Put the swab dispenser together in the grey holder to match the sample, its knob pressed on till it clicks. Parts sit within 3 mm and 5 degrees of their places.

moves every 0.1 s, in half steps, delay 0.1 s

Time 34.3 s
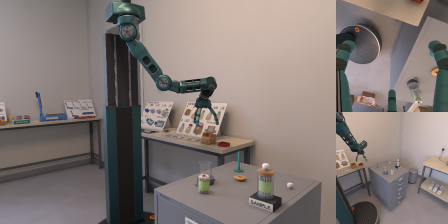C505 R553546604500600500547500412148t500416653i573542653m427542653e496486593

hold
R502500483499506498500t500506500i495497500m505497500
R507498458496518498500t500512500i490494500m510494500
R508498421494532499500t500511500i490494500m510494500
R507496391493544498500t500509500i491495500m509495500
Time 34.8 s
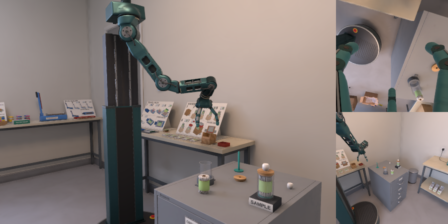C505 R554546598501600498540498408134t500425653i565538653m435538653e495486592

R501496371492552496500t500506500i491495500m509495500
R493498367490556498500t500505500i491495500m509495500
R481498369492556499500t500505500i491495500m509495500
R474498372492556499500t500507500i491495500m509495500
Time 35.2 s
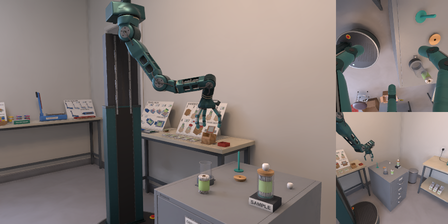C505 R554546572500600493503493400112t500433653i555532653m445532653e493486582

R465498374492554499500t500508500i490495500m509495500
R458498377492554499500t500508500i490494500m510494500
R449498379493554501500t500508500i496498500m508495500
R440500381493556501500t500508500i496498500m504498500
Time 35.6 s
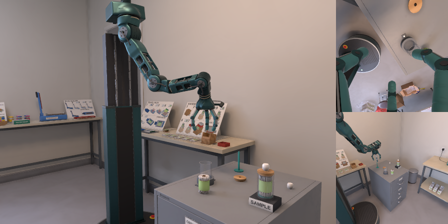C505 R546545545497599488463488408090t500442653i544525653m456525653e487487573

R432500388494556499500t500508500i497498500m503498500
R423500392494556499500t500508500
R417500397496556501500t500507499i486492497m513492497
R412500404496554501500t500502500i499499500m501500500
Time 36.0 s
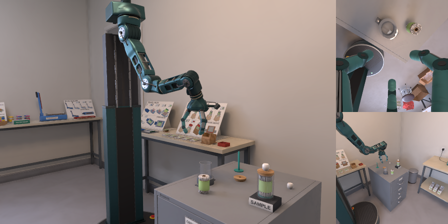C505 R531545521492599488430485430077t500452653i541523653m460523653e479488565

R406500409496554501500t500501500m498501500
R398502415496556501500
R393502422496556501500
R388502428497556500500
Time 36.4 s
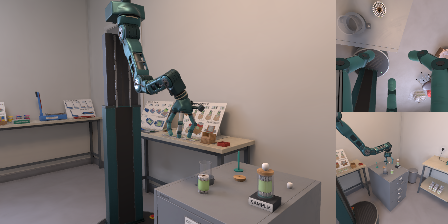C505 R511545502487599490408484464074t500454653i539523653m461523652e471489559

R384502437497556500500
R381504442497556500500
R377504450496556498500
R375504457496556498500
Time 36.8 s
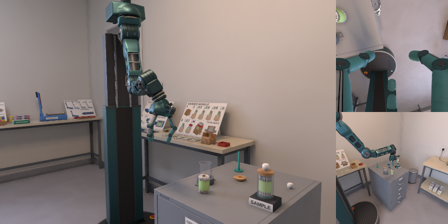C505 R486546489484599495401485504075t500454653i540523653m460523652e461490556

R373504467497556500500
R369504475499556498500
R369504485497556497500
R369506490497556497500
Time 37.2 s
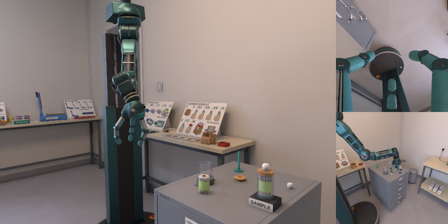C505 R459547483486599500411487544075t500454653i540523653m460523652e450491556

R368506499497556497500
R369506506499556498500
R368506514496556498500
R370508523496556498500
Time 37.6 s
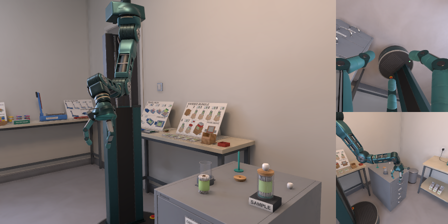C505 R431548483489599504436490576075t500454653i540523653m460523652e440491558

R371508532496556498500
R374506538496556498500
R374506545495556497500
R378508552495554497500
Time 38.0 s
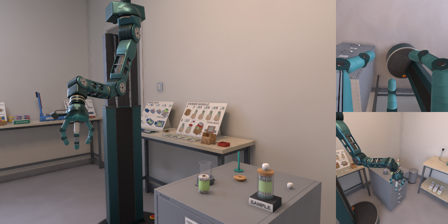C505 R404550490494600504472494596075t500454653i540523653m460523652e432493563

R383508561495554497500
R388508568495556497500
R404508562495548497500
R428506551496536498500
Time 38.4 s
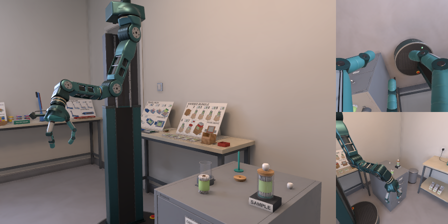C505 R380551502499600502512499599075t500454653i540523653m460523652e425493569

R457504532497522500500
R483502514
R498500501501502502500
hold
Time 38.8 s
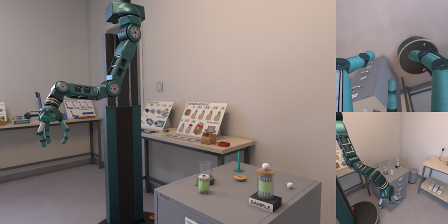C505 R372552508501600500525500597075t500454653i540523653m460523652e423494572

hold
hold
B500500503
B500500509
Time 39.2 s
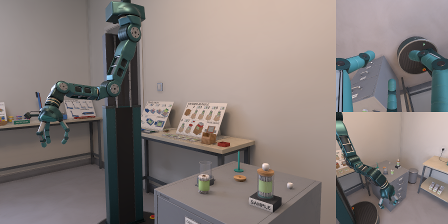C505 R372552508500600500525500597075t500454653i540523653m460523652e423494572

B500500519
B500500529
B500500539
B500500547
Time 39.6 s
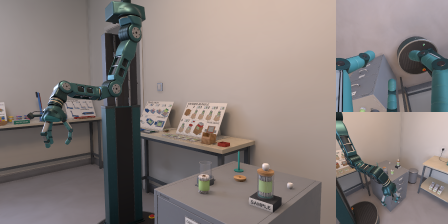C505 R379552504500600500519500598075t500454653i540523653m460523652e425494571

R503500501 B500500554
B500500562
B500500568
R502500499 B500500574
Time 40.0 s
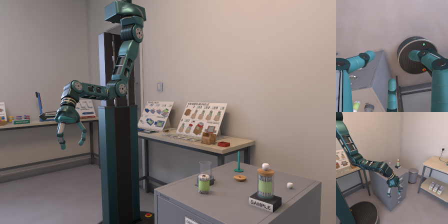C505 R398552496500600500503500600075t500454653i540523653m460523652e432494570

B500500577
B500500581
B500500584
B500500585
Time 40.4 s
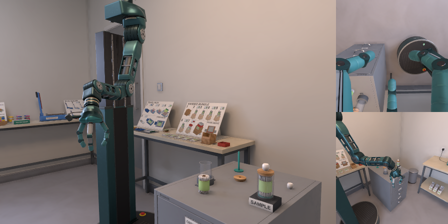C505 R427552490500600500480500598075t500454653i540523653m460523652e442494570

B500500585
B500500584
B500500581
B500500578
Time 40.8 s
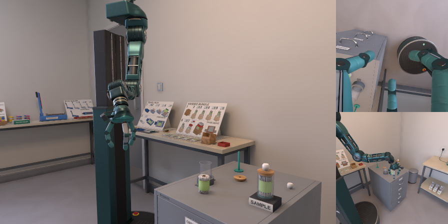C505 R458552491500600500456500590075t500454653i540523653m460523652e453494572

B500500572
B500500568
B500500561
B500500554
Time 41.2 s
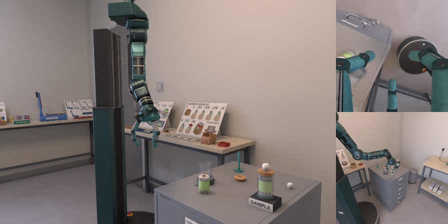C505 R483552498500600500439500579075t500454653i540523653m460523652e462494576

B500500545
R498500499 B500500537
B500500528
B500500518
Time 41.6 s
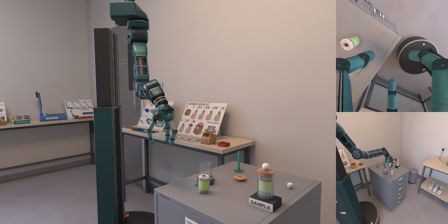C505 R497552504500600500429500571075t500454653i540523653m460523652e467494580

R498498499 B500500508
B505500500
R498500499 B517500493
B531500488
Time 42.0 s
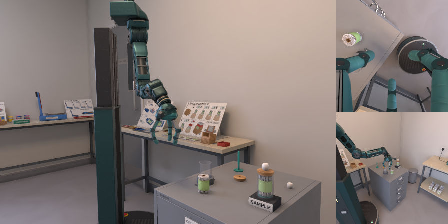C505 R500552506500600500428500569075t500454653i540523653m460523652e468494581

B544499483
B554499479
B561499477
B563499477
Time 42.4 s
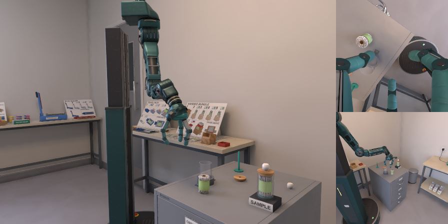C505 R514552502500600500431500573075t500454653i540523653m460523652e483494579

B562499476
B559499478
B551499481
B541499485
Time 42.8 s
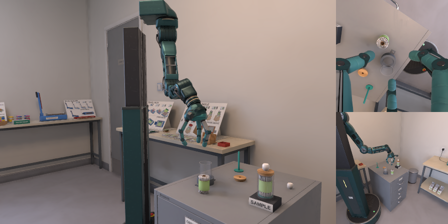C505 R532552496500600500436500577075t500454653i540523653m460523652e507494575

B527499490
B513500496
hold
hold
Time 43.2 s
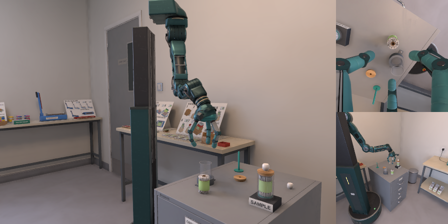C505 R539552493499600500438499579075t500454653i540523653m460523652e518494572

hold
hold
hold
hold
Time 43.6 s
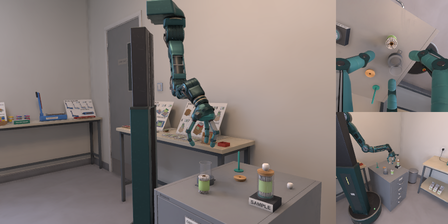C505 R538552493500600500438500579075t500454653i540523653m460523652e518494572

hold
hold
hold
hold
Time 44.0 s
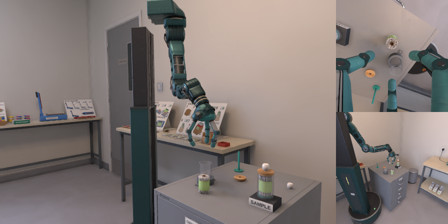C505 R538552493500600500438500579075t500454653i540523653m460523652e518494572

E495500
E477500
E448500
E413499
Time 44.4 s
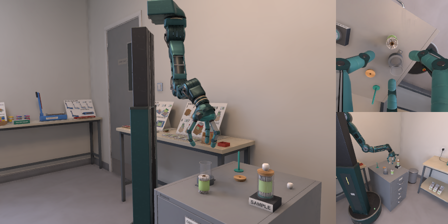C505 R538552493500600500438500579075t500454653i540523653m460523652e518494572

E383499
E362499
E353499
E356498
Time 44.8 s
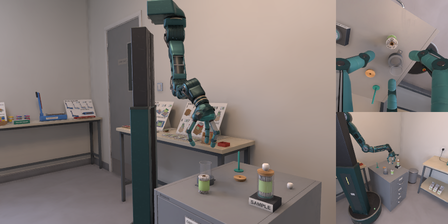C505 R538552493500600500438500579075t500454653i540523653m460523652e518494572

E373498
E400499
E437500
hold
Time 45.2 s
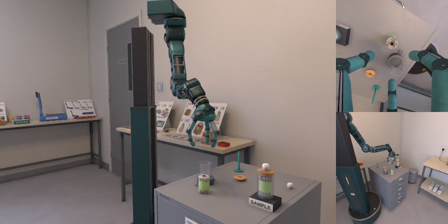C505 R538552493500600500438500579075t500454653i540523653m460523652e518494572

hold
hold
hold
hold
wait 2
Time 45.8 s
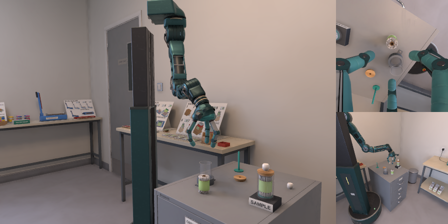C505 R538552493500600500438500579075t500454653i540523653m460523652e518494572

R500508500e500508500
R500522500e500522500
R500540500e500536500
R500550500e500542500
R500552500e500544500
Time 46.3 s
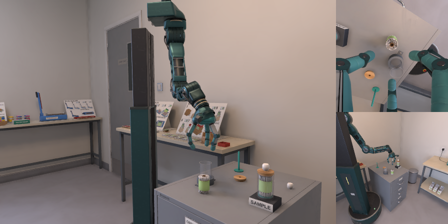C505 R538557493500600500438500579075t500454653i540523653m460523652e518498572

R500546500e500544500
R500534500e500544500
R500518500e500532500
hold
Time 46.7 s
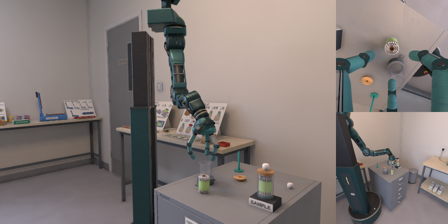C505 R538566493500600500438500579075t500454653i540523653m460523652e518507572

hold
hold
hold
R500524497t500502500i498499500m501499500
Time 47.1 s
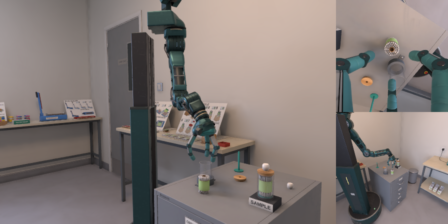C505 R538567493500600500438500579075t500454653i540523653m460523652e518509572

R501548493t500505500i495497500m504498500
R501558493500502500500t500505500
R499554494t500505500i495497500m504498500
R498548499t500505500i496497500m504497500
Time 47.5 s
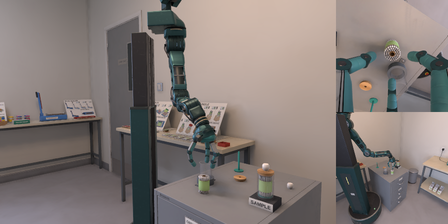C505 R538575492500600500439500579068t500458653i536521653m463522652e518508570

R500542500m504497500
R500544500t500507498i492495497m508495498
R500550500t500501500i499499500m502499500
R500544500
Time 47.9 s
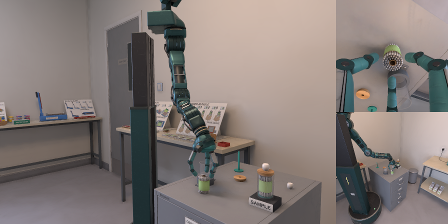C505 R538585492500600500439500579057t500463652i531518652m468519652e518506568

R500530500
R500514500
R500504500
hold
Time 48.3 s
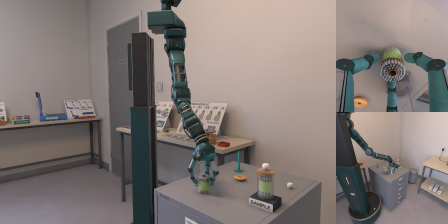C505 R538592492500600500439500579056t500463653i531518653m468518652e519505564

hold
Rt500506500i495497500m504498500
hold
Rt500506500i495497500m504497500
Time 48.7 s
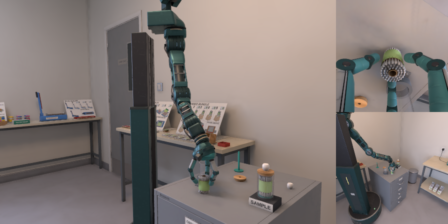C505 R538592492500600500439500579052t500466653i530517653m470518652e519505564

Rt500506500i495497500m504498500
Rt500506500i495497500m504498500
Rt500501500i499499500m504498500
Rt500503499i495497498m504498499
Rt500508497i490494496m509495497
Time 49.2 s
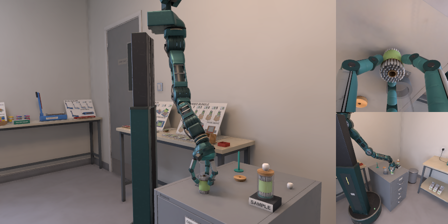C505 R538592492500600500439500579043t500471653i526515654m473516653e519505564

Rt500511496i486492494m512493495
Rt500509497i489494496m510494496
hold
hold
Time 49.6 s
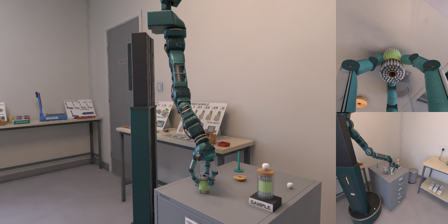C505 R538592492500600500439500579041t500472653i525514653m474515652e519505564

R504476501500498500500
R513450503500496500500
R541432510500490500500
R567430519500484500500i488493495m511494495
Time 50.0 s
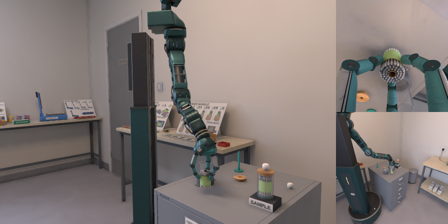C505 R540585492500600500437500578041t500472653i525514653m474515652e519506567

R586438527500478500500t500510496i487492494m513493495
R594448533502476501500t500511495i485492493m514492494
R595458542503474500500t500511496i485492494
R594462549501474498500
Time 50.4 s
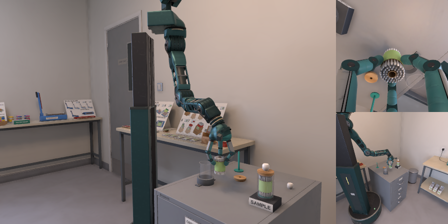C505 R558572498499600500426500567040t500472652i524514652m474515652e524508572

R590468558501474498500
R586468568500472500500
R577472576500472500500
R571476584501474498500
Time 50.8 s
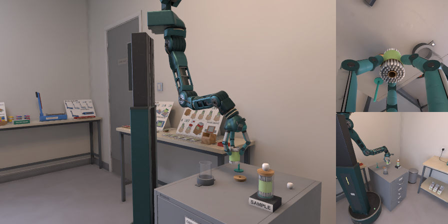C505 R577565511499600499414500551040t500472652i524514652m474515652e529509577

R563480590501474498500
R553482596501472498500
R544484604501472498500
R535486606503472500500
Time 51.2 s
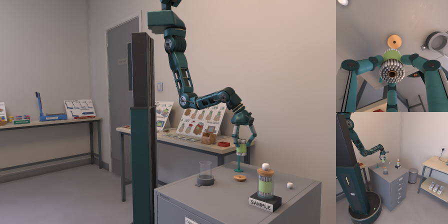C505 R589561530500600499406500533040t500472652i524514652m474515652e530512585

R525490611502472501500
R518494608500474500500
R510500586501480498500
R506504559503486500500
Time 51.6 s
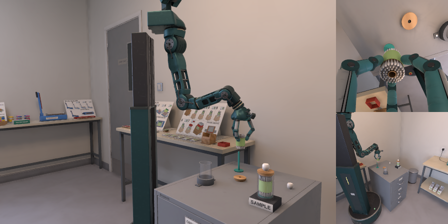C505 R594559553500600499401500514040t500472652i524514652m474515652e527514595

R501504530503492500500
R501500508
R500500500
hold
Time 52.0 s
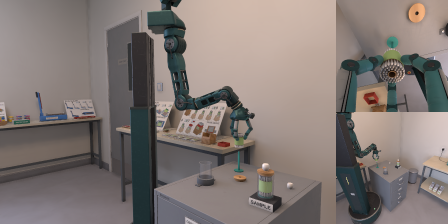C505 R594560559500600500400500510040t500472652i524514652m474515652e524515598

R500502500
R500516497
R501530496502500501500
R500530497
R500518497
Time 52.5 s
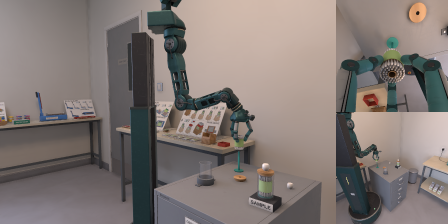C505 R594563558500600501400499510040t500472652i524514652m474515652e524515598

R498514499
R499516502
R499526502
R500540500
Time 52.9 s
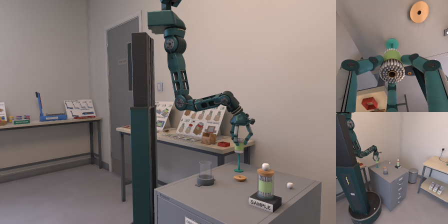C505 R594567558499600501400499510040t500472652i524514652m474515652e524515598

R500558500
R500572500
R500576500
R500568500
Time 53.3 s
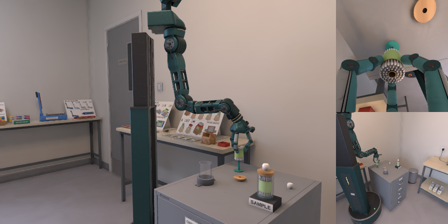C505 R594578558499600501400499510040t500472652i524514652m474515652e524515598

R500550500
R500534500
R500516500
hold
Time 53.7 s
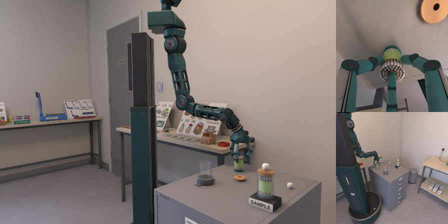C505 R594590558499600501400499510040t500472652i524514652m474515652e526515597

R499500502
hold
hold
R500500500
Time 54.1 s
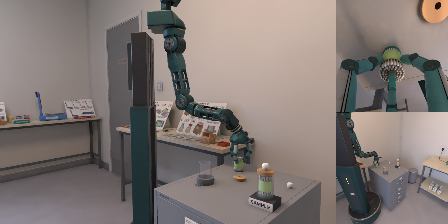C505 R594591558499600501400499510042t500472652i525514652m474515652e526515597

Rt500505498i493496497m507496497
Rt500499500i499500500m501500500
Ri501500500m499500500
Rt500499500i501501500m499501500
Rt500498500i502501500m498501500
Rt500497500i502501500m498501500
Rt500495500i504502500m496502500
Rm498501500
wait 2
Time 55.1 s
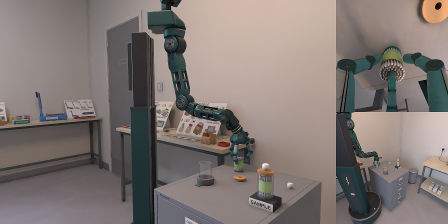C505 R594591558499600501400499510052t500466652i529517653m470518652e526515597

R500488500
R500468500
R502456501498500499500
R503458503
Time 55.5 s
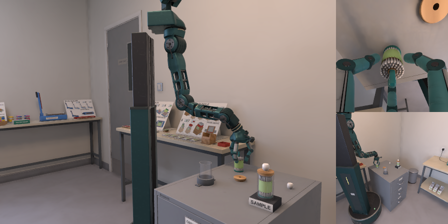C505 R594588558499600501400499510053t500465652i530517653m469518652e525515598

R503472503
R502486501
hold
hold
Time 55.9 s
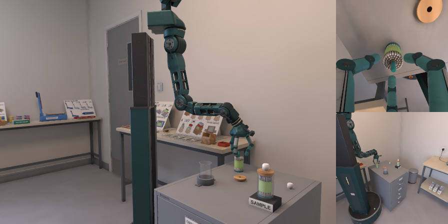C505 R594581559500600500400500510053t500465652i530517653m469518652e524515599

hold
Rt500505500i495497500m504498500
hold
Rt500505500i495497500m504498500
